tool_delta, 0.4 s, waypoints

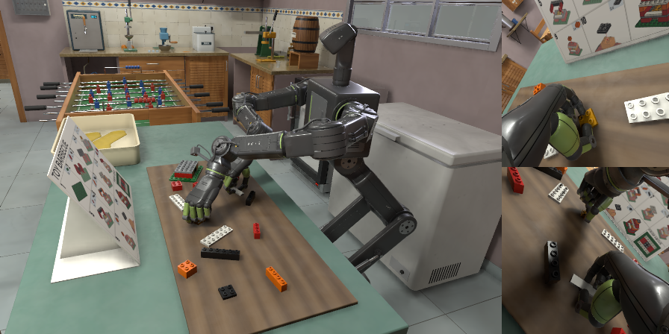R -29 577 1042, -3 100 -1, -76 -3 -65, 4, tips 18 33 105, 18 60 107, 6 43 72, -10 40 64, -21 39 57. L -130 571 857, 0 100 1, 56 -1 83, 8, tips 18 -30 106, 18 -63 107, 6 -44 68, -10 -40 60, -21 -40 54. Base. Camera 581, 2 42 91, 100 -4 0

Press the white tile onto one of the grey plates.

R500500492500499501496t500504499i501493498m500500495r500500495l501500497 L500500470500500500492t501496498i501505498m500500497r500499497l500499497 B500500500
